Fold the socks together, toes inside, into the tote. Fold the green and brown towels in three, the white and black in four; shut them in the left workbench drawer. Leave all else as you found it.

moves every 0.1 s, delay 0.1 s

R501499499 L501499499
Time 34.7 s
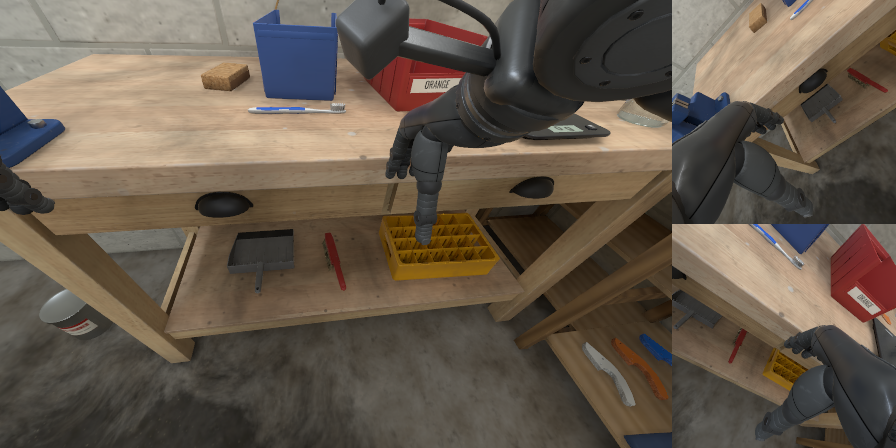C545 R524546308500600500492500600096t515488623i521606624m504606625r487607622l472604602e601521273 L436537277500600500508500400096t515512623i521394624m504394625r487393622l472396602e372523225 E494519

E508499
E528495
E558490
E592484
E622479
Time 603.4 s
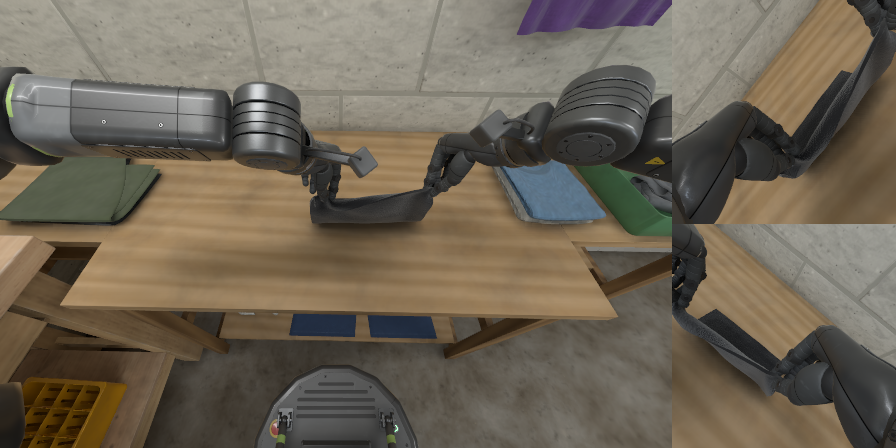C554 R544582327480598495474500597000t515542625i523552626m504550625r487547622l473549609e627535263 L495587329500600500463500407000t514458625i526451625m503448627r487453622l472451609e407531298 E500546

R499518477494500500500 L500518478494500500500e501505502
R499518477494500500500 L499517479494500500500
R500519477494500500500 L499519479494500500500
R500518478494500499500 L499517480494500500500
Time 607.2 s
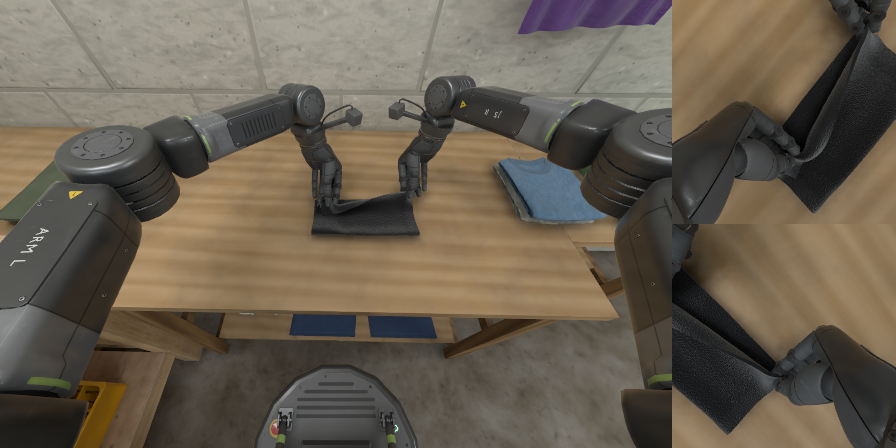C554 R546613355500575433477565573000t515542625i523552626m504550625r487547622l473549609e587545301 L497614350500575433463438431000t514458625i526451625m503448627r487453622l472451609e433554308 E500546

hold
Ri496481491
R499499500t503519491i497489495m500499497r500505500l498505501 L499498500t504481491i494507496m501505496r500495500l499495501
Rt501499498i499505500m500510500r500510500l498515501 Lt502501498i495493500m501492499r500489500l499488501
R500499501t500485500i499515500m500512500r499519500l499522501 L499498501t502515500i497484501m501490498r500481500l499482500
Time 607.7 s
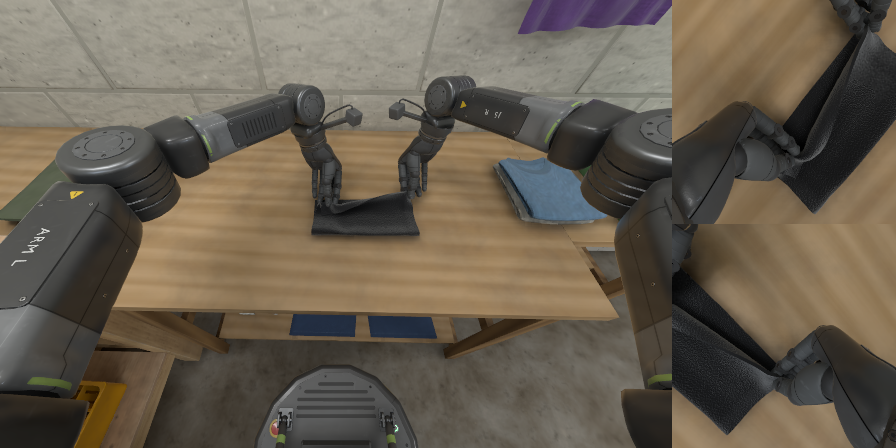C554 R546613355500575433477565573000t515542624i523552626m504550625r487548622l472550610e587546301 L497614350500575433463438431000t513458624i525450625m503447627r487452622l472450610e434554308 E500546

R500498501t501481501i499514499m501517501r500514500l501515499 Lt504519501i499483501m501487499r500486500l500484500
R500498501t500483501i499514499r501509499 L500498501499500499500t503518501i498485499m500489499r501491500l501491499
R499498501t500493500i499506499m500507500r501505500l501503499 L500498501t500507500i499494499m500493500r500494500l502495499
R499499501t500499500i500502500 Lm500498500r500496500
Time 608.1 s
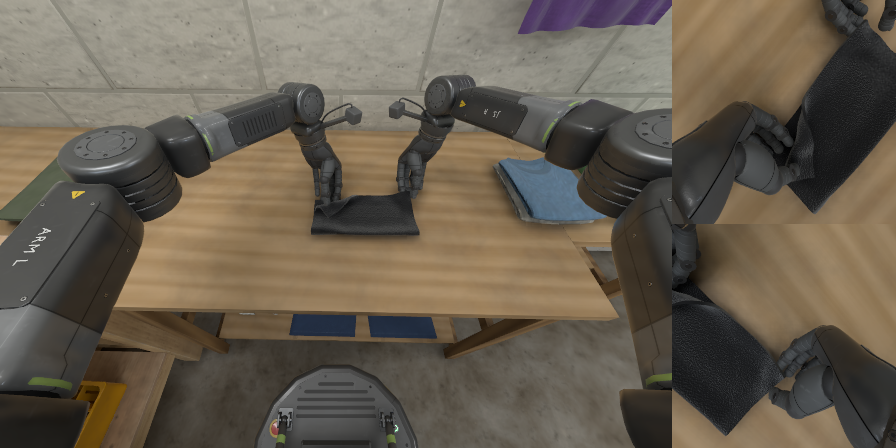C554 R546613356500575433478565573026t515526624i521567625m504567625r487565622l472569610e586546301 L497613350500574433463438431026t516474624i522433626m504433625r487435622l471431610e434554308 E500546

R499499501r500503500 L499499501t499498500
R499499501m500499500 L499499501t500499500l500499500
R499498501 L499498501
hold
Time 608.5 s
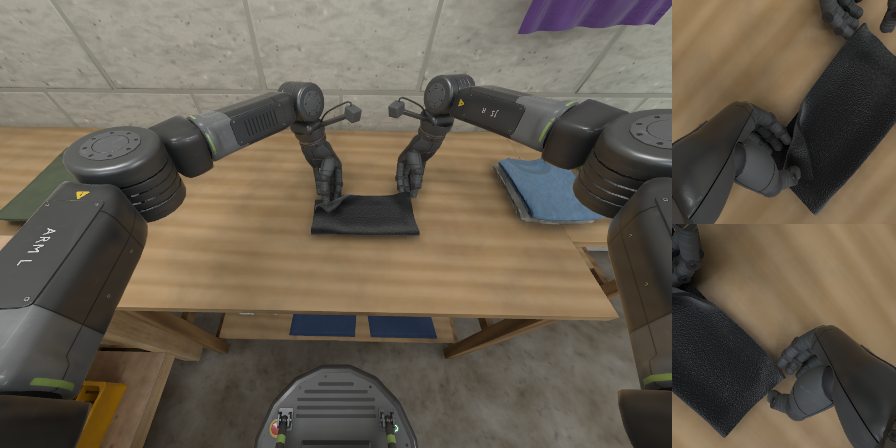C554 R546613356500575433477565573029t515525624i521569625m504569625r488569622l472571609e585546302 L497613351500574433462438432029t515475624i521431625m504431625r487431622l473429609e435554308 E500546

hold
R500499499 Lt500499500i500499500r500502500l500502500
Lt500494499i500502500m500501500r500505500l500505500
Lt501489498i500504499m500503499
Lt501488497i500506499
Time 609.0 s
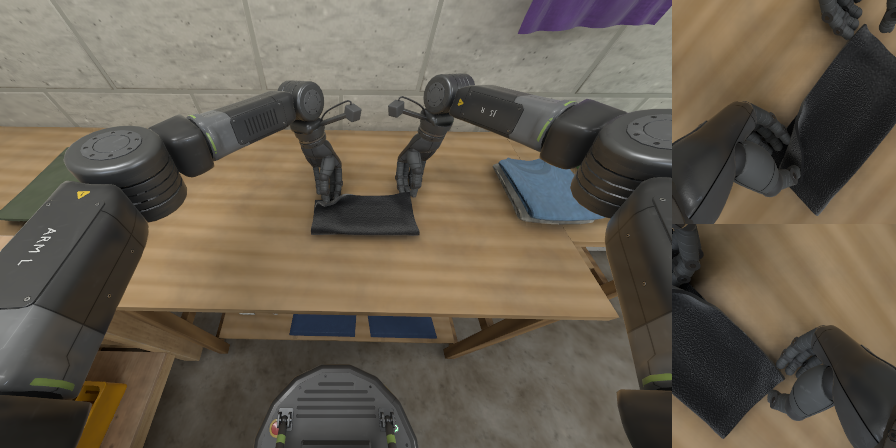C554 R546613357500575433477565573028t515525624i521569625m504568625r488569621l472571609e585546302 L497613351500574433462438431027t515474624i521431625m504431625r487433622l473431609e436554308 E500546

Lt501493498m500503499r500502500l500502500
Lt499509502i500497501m500498501r500495500l500495500
R499498504501500500500 L499498504502499500500r500495500l500495500
R500497510502500501500 L499497510503499500500
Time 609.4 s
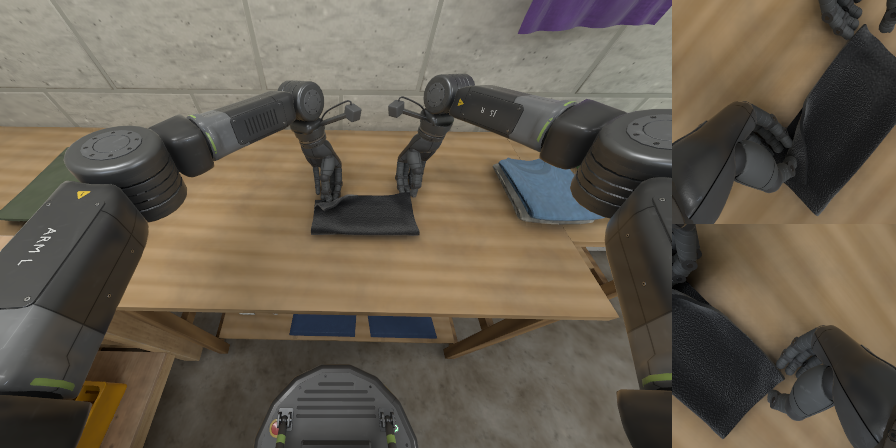C554 R546613357500575433477565573028t515525624i521569625m504568625r488569621l472571609e585546302 L497613351500574433462438431015t516465622i521436624m504434624r487436622l473434609e436554308 E500546

R500494514504500501500 L499495515505500501500
R500492515506500500500 L500493515507500501500
R499488511507500500500 L500489511508500500500
R499485506508500500500 L499486505508500500500e493488500
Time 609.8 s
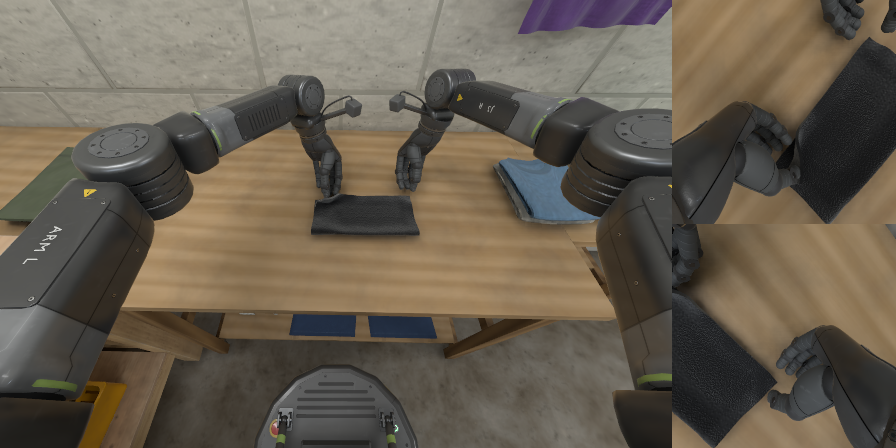C554 R546612362500577437477562575028t515525624i521569625m504568625r488569621l472571609e582546303 L497612357500578437463441428028t515474624i521432625m504432625r487431622l473429609e438553308 E500546

R500481501508500500500e511485495 L499481501508500500500
R500478500508500500500 L499478500508500500500
R500473500508500500500 L500473500508500500500
R499472499507500500500 L499472499507500500500
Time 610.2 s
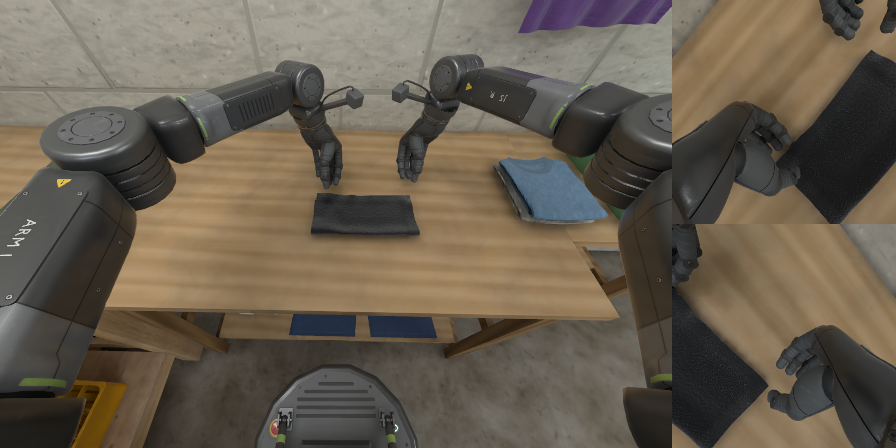C554 R546606364500584445477553581028t515525624i521569625m504568625r488569621l472571609e586541301 L497606359500584446463449422028t515475625i521432625m504432625r487431622l473429609e434548308 E500546

R499474499506500500500 L499474499506500500500
R499480498504500500500 L499479498504500500500
R500488499 L499488498502500500500
R500495499501500500500 L500494499501500500500
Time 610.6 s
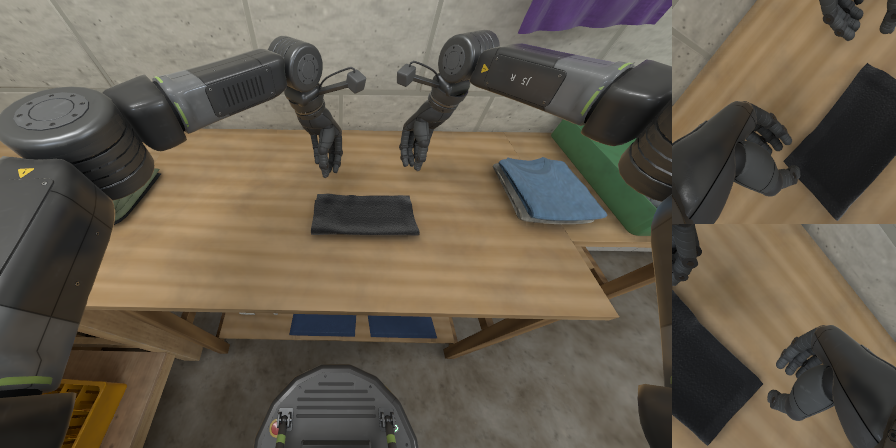C554 R546597365500588452477547585028t515525624i521569625m504568625r488569621l472571609e590536299 L497597359500588453463456418028t515475625i521432625m504432625r487431622l473429609e430542307 E500546

hold
hold
hold
R504495497501500500500t500497500i500503500m500504500r500503500l500504500 L499497497502503500500t500505500i500495500m500495500r500495500l500495500
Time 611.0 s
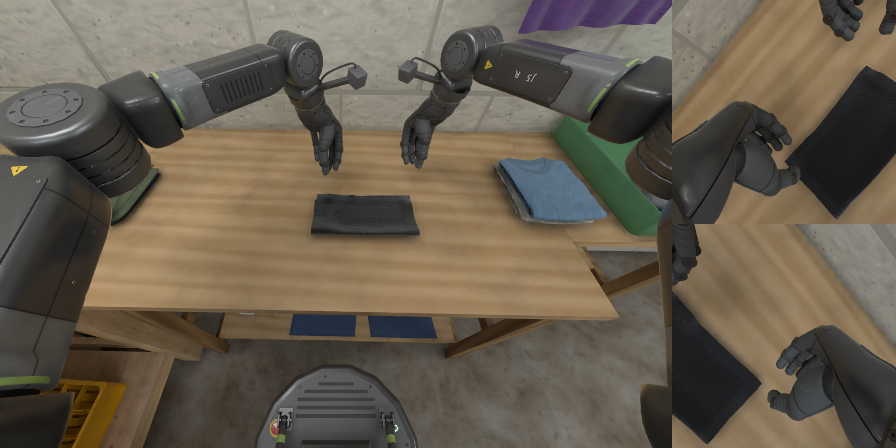C554 R546596365500588453477546586028t515525624i521569625m504568625r488569621l472571609e591535298 L497596359500588453463457418028t515475625i521432625m504432625r487431622l473429609e430542307 E500546

R509492495503500499500 L500496496504507500500t500510500i500490500m500490500r500490500l500490500
R515489492505500499500r500503500 L501494495506512500500t500513500i500487500m500487500r500488500l500487500
R520488489506499499500 L503493493507514499500r500490500l500491500
R523486487507499499500 L504493492508516499500l500495500
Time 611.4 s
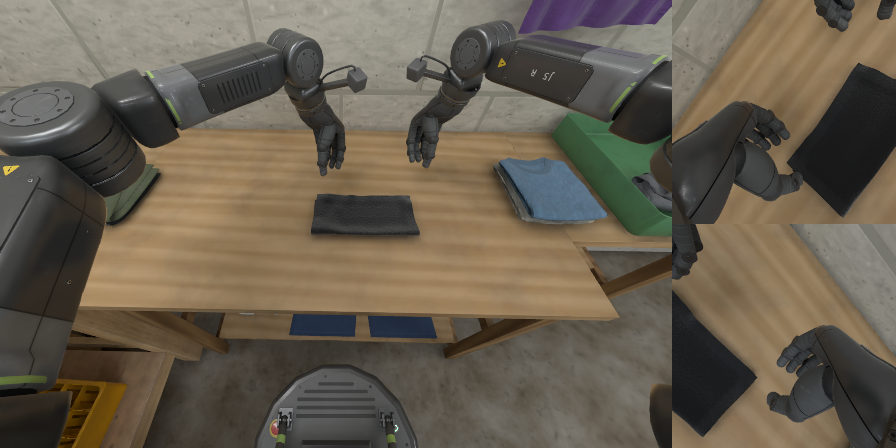C554 R550593363501590457477542588034t515522624i521571625m504572625r488572621l472575609e594534296 L497594358495591458455461420049t515485625i521421625m504421626r487421622l472418609e429541307 E500546

R523486486507499498500 L505494492508516500500r500498500e495496498
R522487486507499498500 L506495492508516500500e497496499
R522487485507499498500 L507496492509516500500
R523487484507500499500e525494477 L508497492509516499500
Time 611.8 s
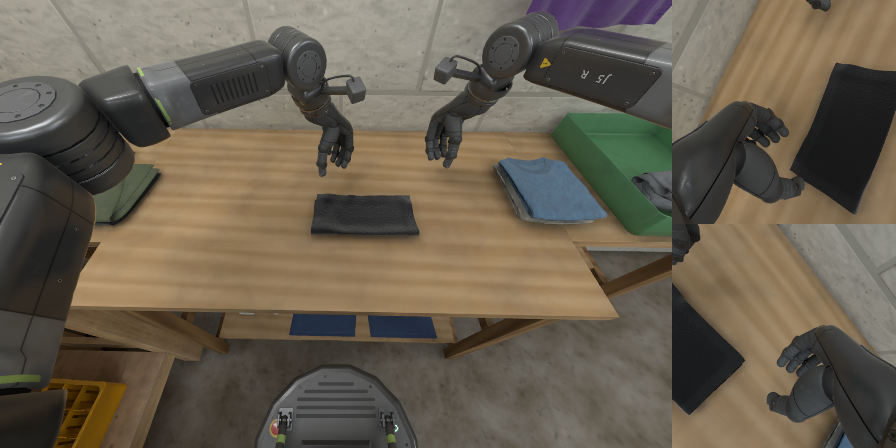C554 R559589359503594465477534591035t515522624i521572625m504572625r488572621l472575609e605531288 L499593356488595470438470428055t515488624i521418625m504418625r487417622l472415609e426540306 E500546

R523487483507500499500e522494477 L509497492508516499500
R523488483507499499500 L509498491508516499500
R524489482506499499500 L510500491507517500500
R526487481506500500500 L513499492506517498500
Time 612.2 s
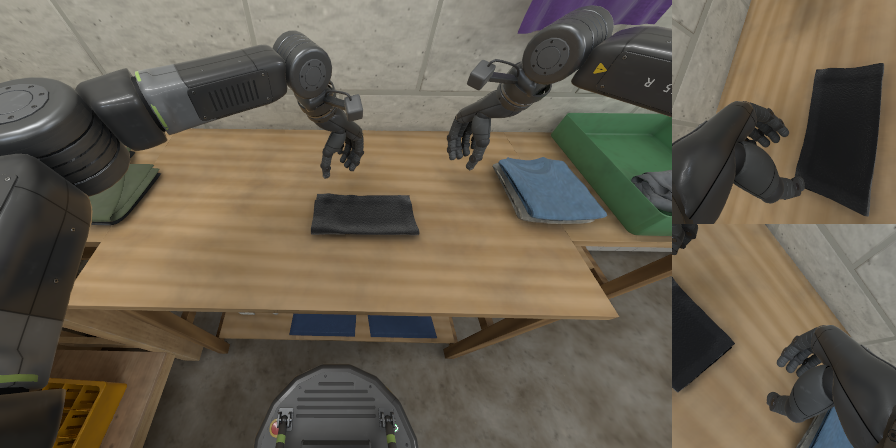C554 R568585353505597474476526594035t515522624i521572625m504572625r488572621l472575609e614529278 L502592354484597484423478440055t515488624i521418625m504418625r487417622l472415609e425540306 E500546

R528488479505500502500 L517500492504517496500
R530488476505500504500 L522502491502517495500
R530489474504500504500 L527503491501517495500
R530488472505501504500 L533504491501518496500e523509504
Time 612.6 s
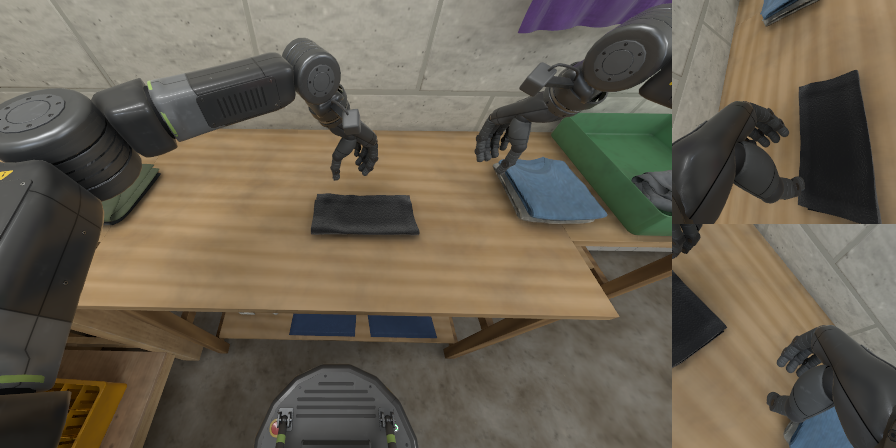C554 R579580345502598482476518595035t515522624i521572625m504572625r488572621l472575609e624531266 L510593351486599493411484458055t515488624i521418625m504418625r487417622l472415609e426543307 E500546

R529490472505501504500 L535505490502518496500
R527490473505500504500 L537506491502518495500
R523491475504500504500 L537507492502517495500
R517492478504500504500 L535509493501514496500
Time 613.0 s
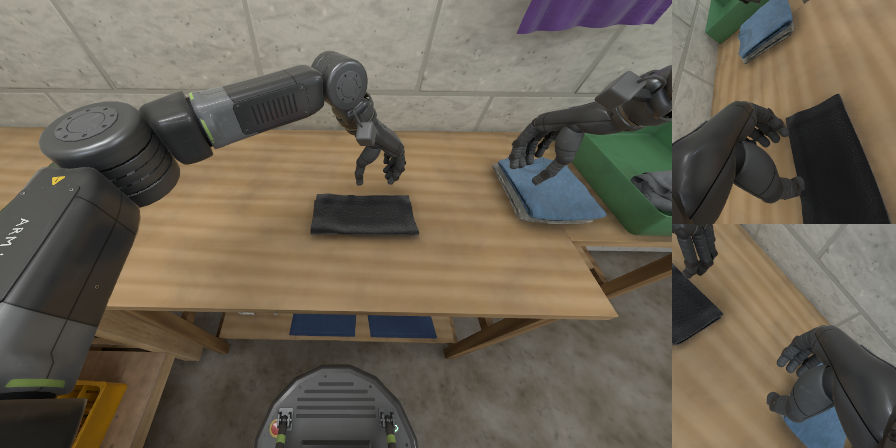C554 R590577335496599489476510596035t515522624i521572625m504572625r488572621l472575609e632538250 L524596349490599497403490480055t515488624i521418625m504418625r487417622l472415609e435547309 E500546

R512493481504500505500 L534511494501512497500
R509494483504500505500 L534517494501509498500
R507496486504500505500 L534520494501508499500
R504497489503500504500 L528519495501505500500e534508497
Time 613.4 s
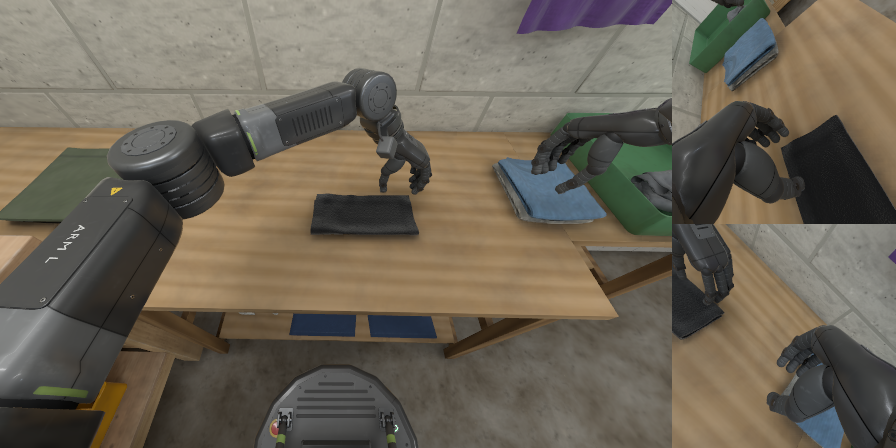C554 R595575329490599494476503597035t515522624i521572625m504572625r488572621l472575609e635543239 L537601347493600500400493495055t515488624i521418625m504418625r487417622l472415609e448553309 E500546

R502497492502500503500 L520514497500504500500
L509506499
L503502499
hold
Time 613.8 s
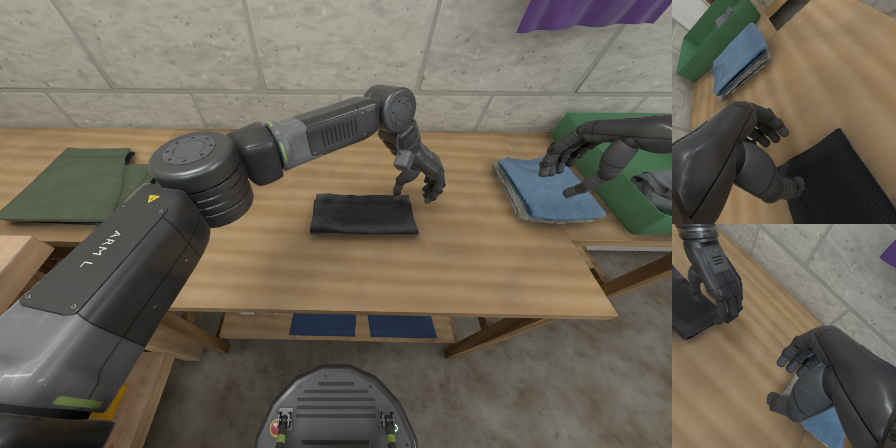C554 R595575326486599497475500597035t515522624i521572625m504572625r488572621l472575609e636546234 L544606346493600500400493500055t515488624i521418625m504418625r487417622l472415609e458556307 E500546

hold
hold
L499504498
L499511498
L498519498
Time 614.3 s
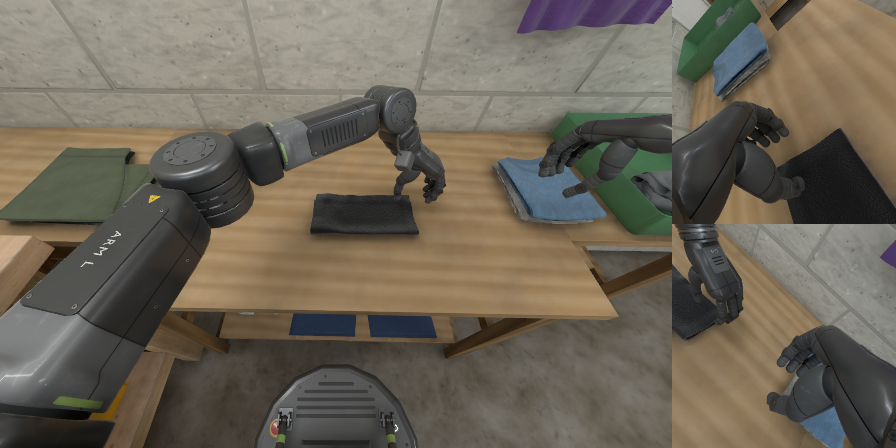C554 R595575326487599496475500597035t515522624i521572625m504572625r488572621l472575609e636546234 L545606346493600500400493500055t515488624i521418625m504418625r487417622l472415609e458556307 E500546

L498522499
L499520498
L499514498
L499507498
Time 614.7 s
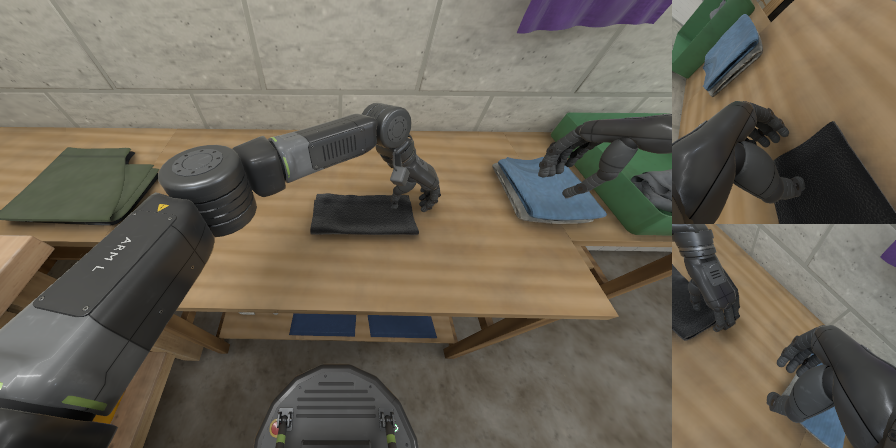C554 R595575326487599496475500597035t515522624i521572625m504572625r488572621l472575609e636546234 L544615345493600500400493500055t515488624i521418625m504418625r487417622l472415609e458561307 E500546

L499502499
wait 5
L499498499
hold
hold
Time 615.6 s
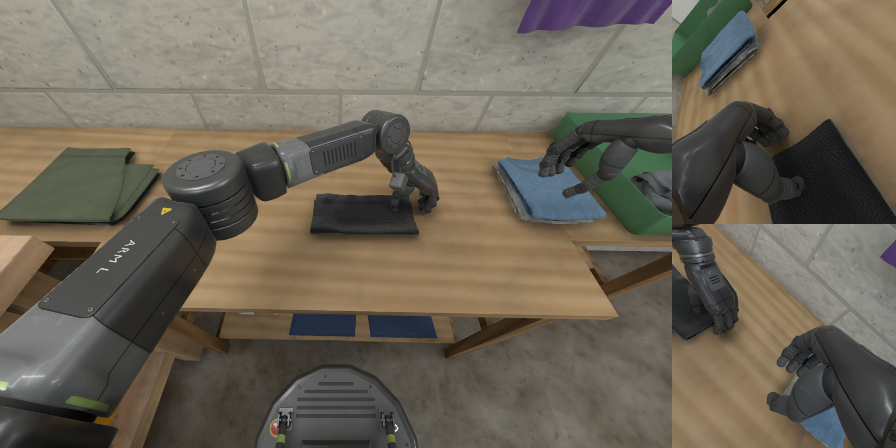C554 R595575326487599496475500597035t515522624i521572625m504572625r488572621l472575609e636546234 L544617345493600500400493500055t515488624i521418625m504418625r487417622l472415609e458562307 E500546

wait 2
L498500499
hold
L499501499
L499501499
L499501499t500501500
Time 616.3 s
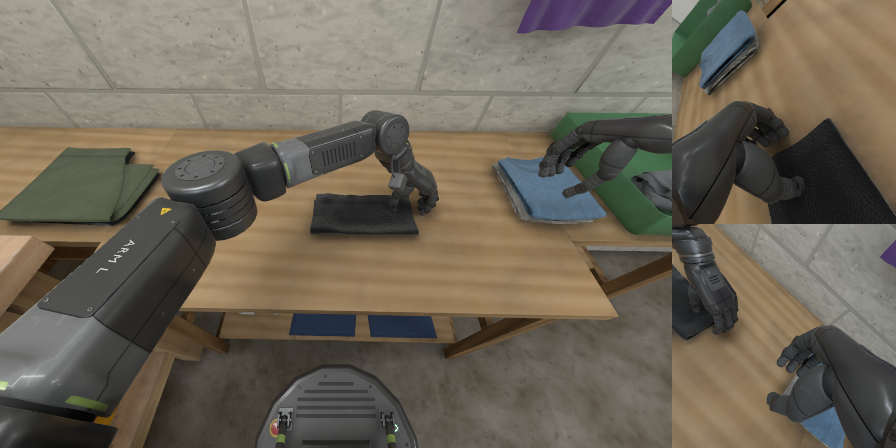C554 R595575326487599496475500597035t515522624i521572625m504572625r488572621l472575609e636546234 L544617345493600500400493500055t515488624i521418625m504418625r487417622l472415609e458562307 E500546

hold
L499500499
Lt501501500
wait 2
Lt500495500i500505500m500505500r500505500l500505500
L497500499
L496500499i500505500m500505500r500505500
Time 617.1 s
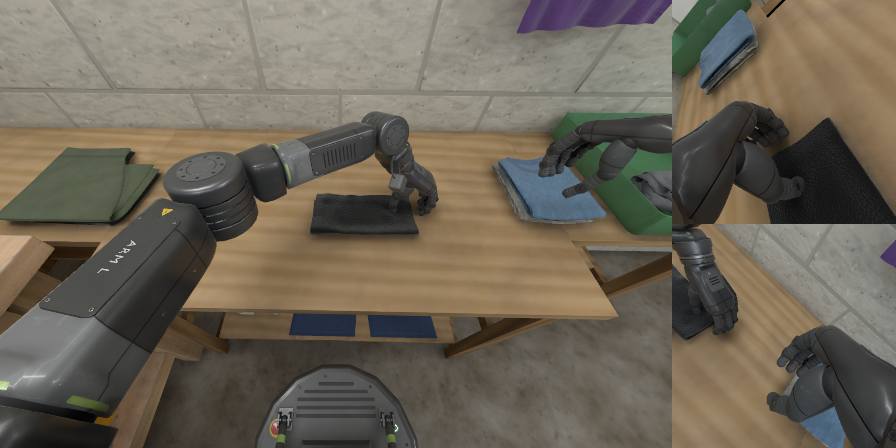C554 R595575326487599496475500597035t515522624i521572625m504572625r488572621l472575609e636546234 L544617345493600500400493500055t515488624i521419625m504419625r487418622l472416609e458562307 E500546

L496500499500499500500t500496500i500505500m500505500r500505500l500504500
L497499499500499501500t500496500i500505500m500505500r500505500l500504500
L496499499t500496500i500505500m500505500r500505500l500505500
L496499499500500501500t501496500i500505500m500505500r500506500l500505500
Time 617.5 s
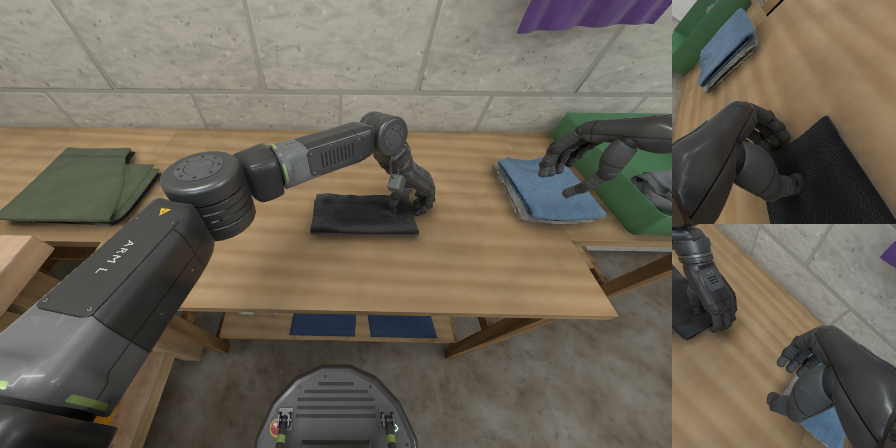C554 R595575326487599496475500597035t515522624i521572625m504572625r488572621l472575609e636546234 L543618345492600500400492499043t514484624i521426625m504426625r487425622l472422609e457562307 E500546

L496500500500500501500t501495500i500505500m500505500r500505500l500505500
L497500499t501496500i500505500m500505500r500506500l500505500
L497500499500500501500t500496500i500505500m500505500r500506500l500505500
L496500499500500502500t500495500i500505500m500505500r500506500l500505500
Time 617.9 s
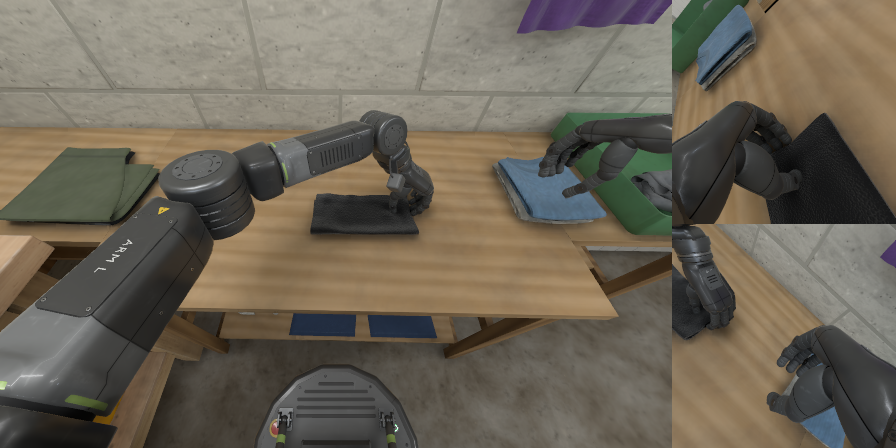C554 R595575326487599496475500597035t515522624i521572625m504572625r488572621l472575609e636546234 L542618345491600500400491499033t515480624i521431625m504432625r487431622l472428609e457562307 E500546

L496500499500500503500t500495500i500505500m500505500r500506500l500505500
L496500499t500495500i500505500m500506500r500506500l500505500
L497500499501500502500t500494500i500505500m500506500r500506500l500506500
L497500499501500503500t501494500i500506500m500506500r500506500l500506500
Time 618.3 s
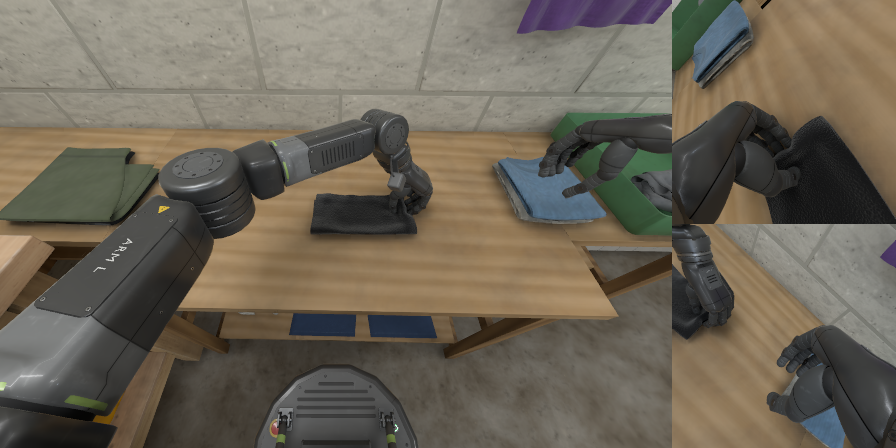C554 R595575326487599496475500597035t515522624i521572625m504572625r488572621l472575609e636546234 L541618345488599500401488499023t514475625i521437626m504437626r487439622l472434609e457561307 E500546

L497500499500500503500t500494500i500506500m500506500r500506500l500506500
L497500499500500503500t500493500i500506500m500506500r500506500l501506500
L496500499500500503500t500493499i500506499m500506499r500506499l501506500
L496500499500500504500t500492499i500507499m500507499r500506499l500506500
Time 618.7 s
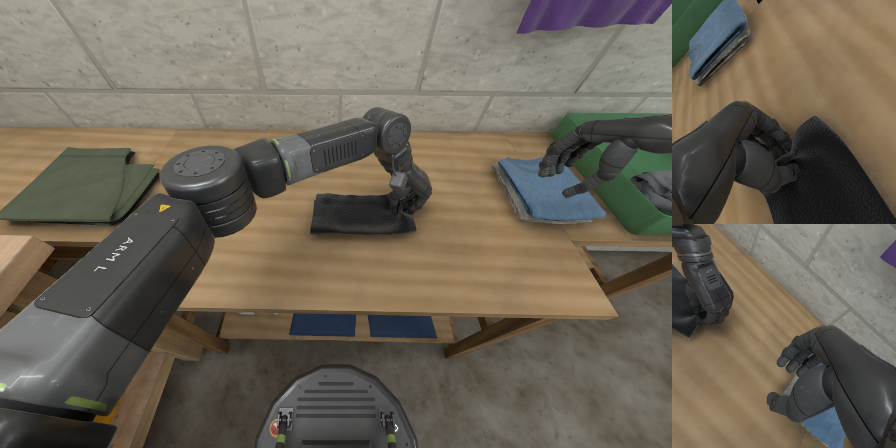C554 R595575326487599496475500597035t515522624i521572625m504572625r488572621l472575609e636546234 L540618345484599500401484499013t515471625i521443626m504444626r487446622l472442609e458560307 E500546

L496500500500500504500t500496499i500507499m500507499r500505500l500506500
L497500499500500504500i500507499m500507499l500506500
L497500499500500504500i500508498
L497500499500500505500t501487497i499505498m500503498
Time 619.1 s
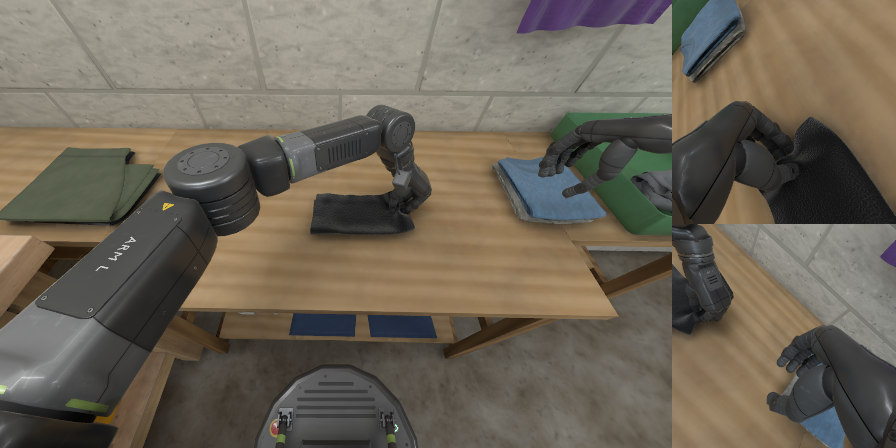C554 R595575326487599496475500597035t515522624i521572625m504572625r488572621l472575609e636546234 L539618345479598500402479499008t514471625i522447626m504449627r487452622l472449610e460559307 E500546

L497500499500500505500t503476493i498510496m501506496
L497500499500500505500t504466487i498514493m501508495
L497500499500500505500t505466487i498516493m501509495
L497500499500500504500
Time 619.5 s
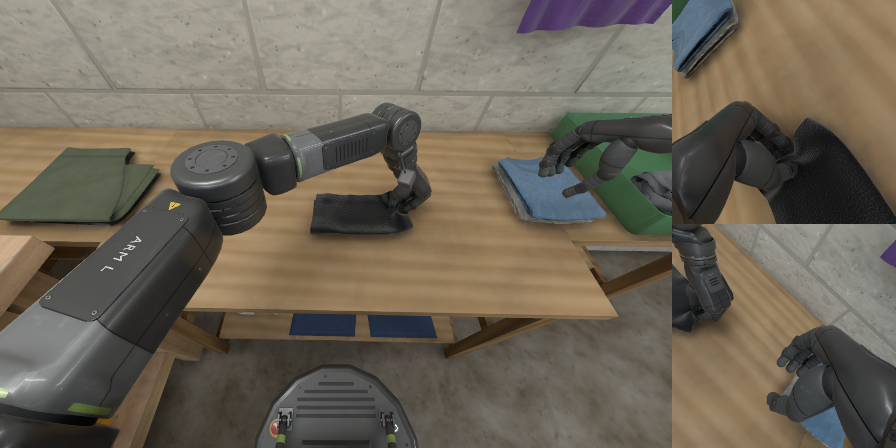C554 R595575326487599496475500597035t515522624i521572625m504572625r488572621l472575609e636546234 L538618345473596500404473499004t514468625i521449626m504449626r487453622l472452610e463558306 E500546

Lt504469487
Lt503468486m501510495
hold
hold
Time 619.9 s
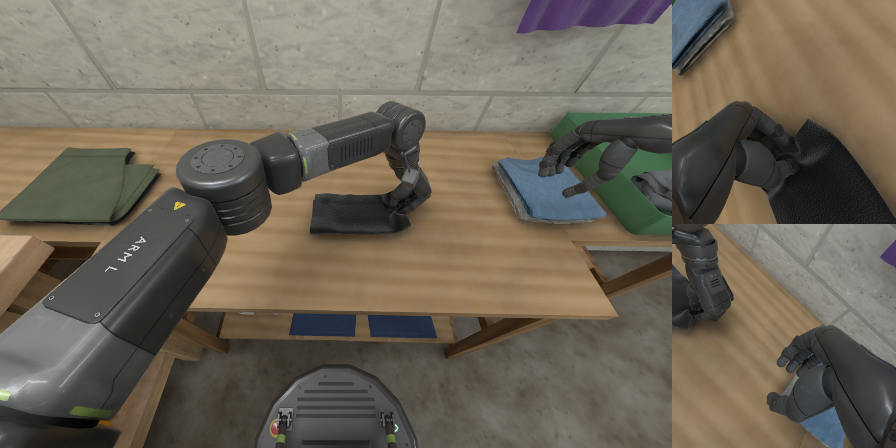C554 R595575326487599496475500597035t515522624i521572625m504572625r488572621l472575609e636546234 L538618345469595500405469499000t516466625i527451625m503450625r487453622l472452610e465557306 E500546

hold
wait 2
L498495500500500499500
L498490500500500498500
L496483501500500497500
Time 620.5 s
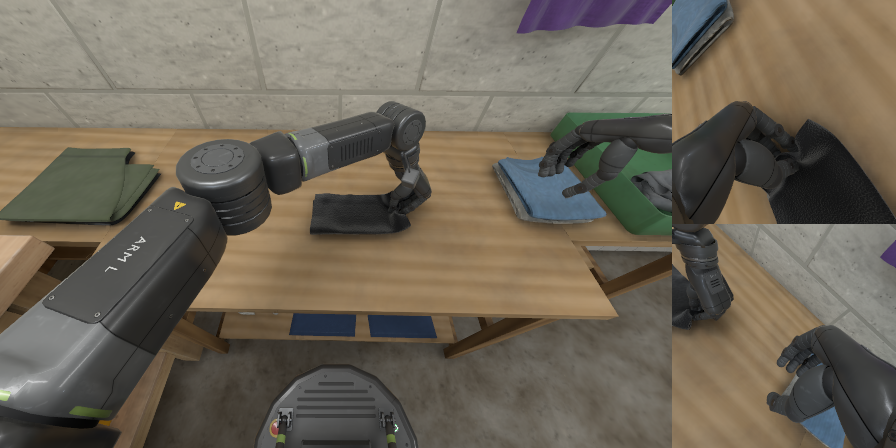C554 R595575326487599496475500597035t515522624i521572625m504572625r488572621l472575609e636546234 L538617345470595500405470499000t516466625i527451625m502452625r487453622l472452610e465557306 E500546

L496479500500501496500
L495477500500501495500
L494478499500501494500
L492477499500500492500
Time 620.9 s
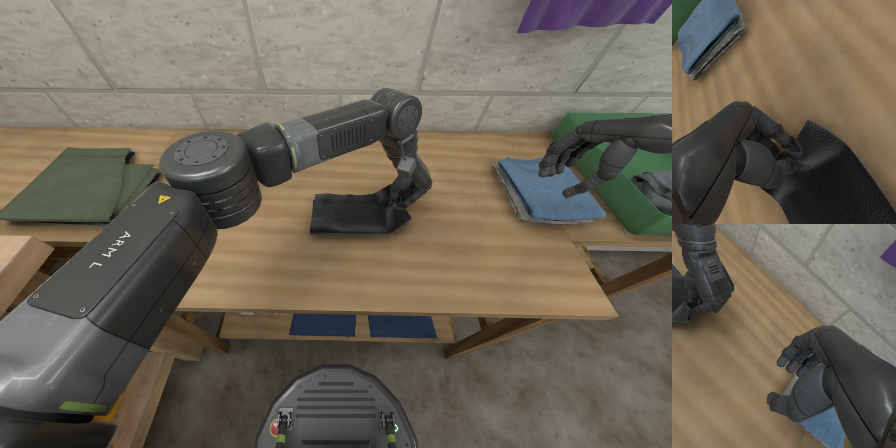C554 R595575326487599496475500597035t515522624i521572625m504572625r488572621l472575609e636546234 L537611346474597500403474500000t516465625i527450625m502452625r487453622l472452610e460555307 E500546

L489478500500500491500
L487479499500500491500
L486480499500500491500e473497502
L488484499500500492500
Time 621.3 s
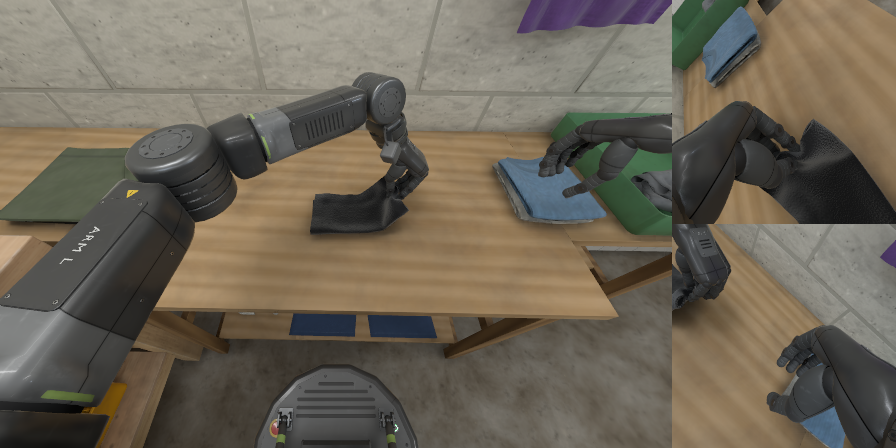C554 R595575326487599496475500597035t515522624i521572625m504572625r488572621l472575609e636546234 L534603346485599500401485500000t516464624i528450625m502452625r487453622l472452610e451554308 E500546

L490488499500500495500m503508496
L495494499500500497500
Lt502469487i492516493m502509496
L499499499
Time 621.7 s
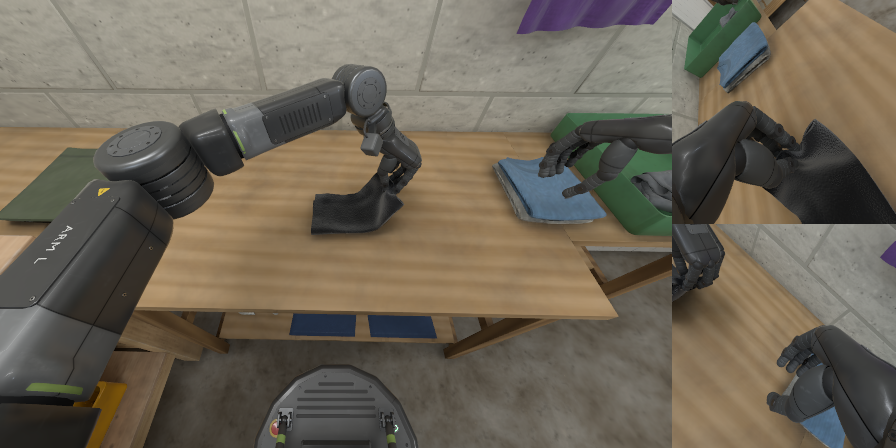C554 R596575326487599496475500597035t515522624i521572625m504572625r488572621l472575609e636546234 L531598346492600500400492500000t517464624i528450626m506451626r487453622l472452610e444553309 E500546

hold
Li498520492
hold
hold
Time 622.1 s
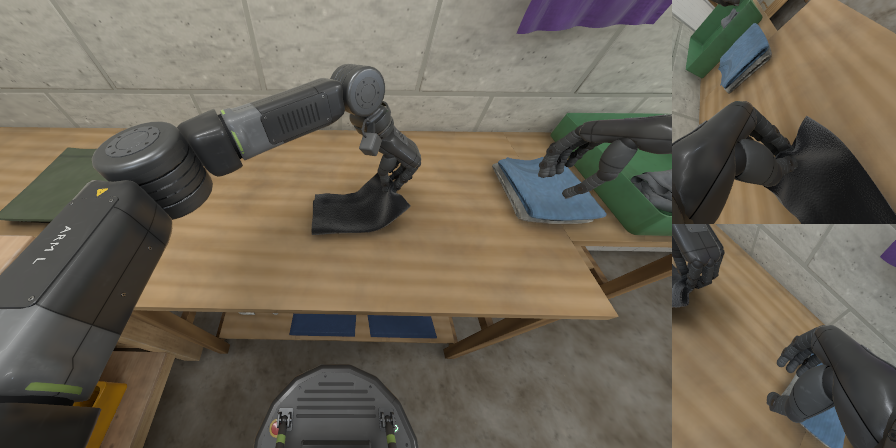C554 R596575326487599496475500597035t515522624i521572625m504572625r488572621l472575609e636546234 L531598346493600500400493500000t516463625i520448626m505451626r487453622l472452610e443553309 E500546

hold
hold
hold
L495496499500500497500
L490493498500500494500
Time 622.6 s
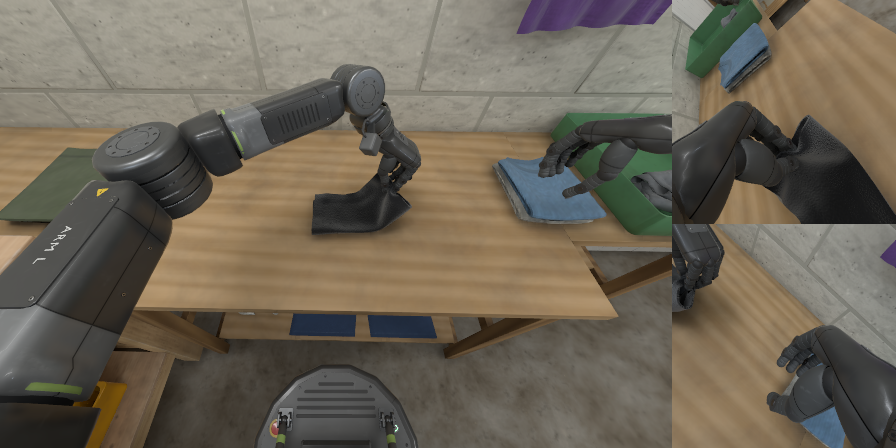C554 R596575326487599496475500597035t515522624i521572625m504572625r488572621l472575609e636546234 L531598346493600500400493500000t517463625i523449626m505451627r487453622l472452610e444553309 E500546

L483491498500500491500
L480491498500500489500
L477492499500500487500
L477494499500500486500
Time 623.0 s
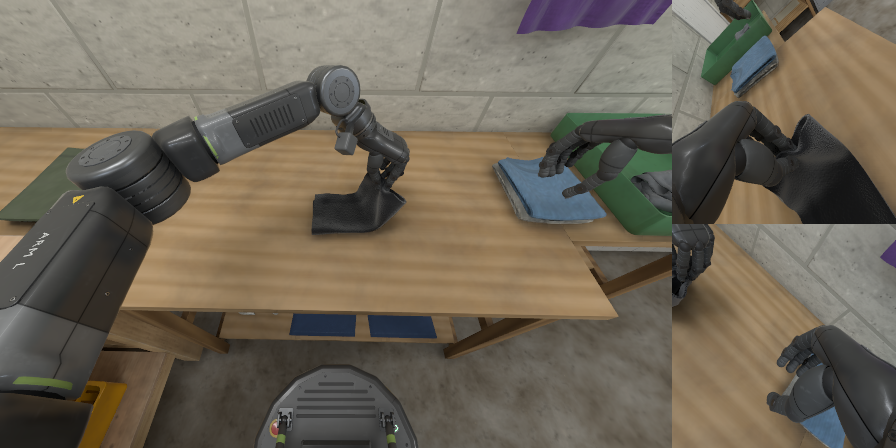C554 R596575326487599496475500597035t515522624i521572625m504572625r488572621l472575609e636546234 L525596346505600500400505500000t517463625i523449626m505451627r487453622l472452610e435556308 E500546

L477497499500500487500
L477500498500500488500e469517490
L476503498500500488500e470518488
L475505498500500488500
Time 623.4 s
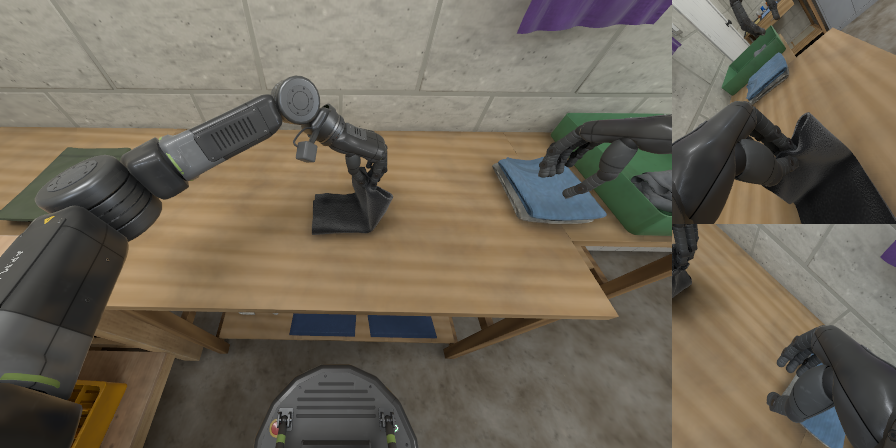C554 R596575326487599496475500597035t515522624i521572625m504572625r488572621l472575609e636546234 L517595345522598500402522500000t517463625i523449626m505451627r487453622l472452610e422563305 E500546

L475507499500500488500
L475510498500500488500
L477511499500500489500
L479511499500500489500
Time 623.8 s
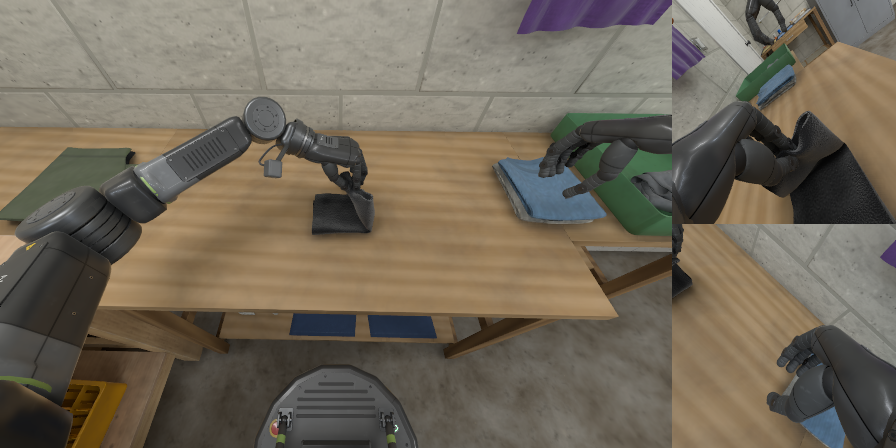C554 R596575326486599496475500597035t515522624i521572625m504572625r488572621l472575609e636546234 L509598345537593500407537500000t517463625i523448626m505451627r487453622l472452610e411571299 E500546

L481512499500500489500
L481514499500500489500
L482517499500500489500
L484518499500500490500
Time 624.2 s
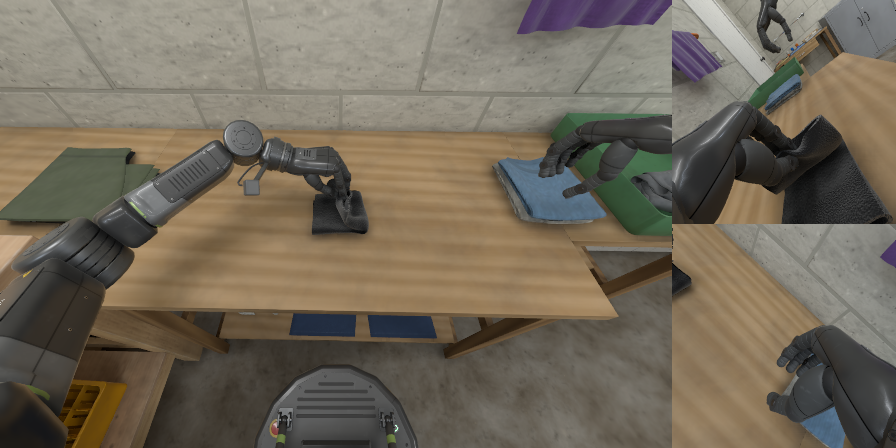C554 R596575326486599496475500597035t515522624i521572625m504572625r488572621l472575609e636546234 L502603345550587500413550500000t517462625i523448626m505451627r487453622l472452610e405581293 E500546

L487516499500500492500e496516488
L491511499500500494500e497511492
L495505499
hold
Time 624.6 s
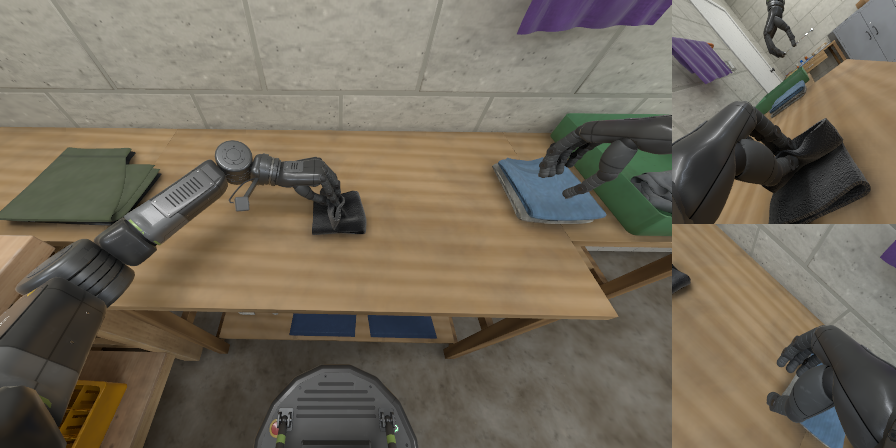C554 R596575326487599496475500597035t515522624i521572625m504572625r488572621l472575609e637546234 L498609345558581500419558500000t517462625i523448626m505451627r487453622l472452610e403588288 E500546

hold
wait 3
L498499499
L497499499t501477490i497514494m499506496r500497500l499496500
L495499499t499495496i498498499m498491499r500489501l498485501
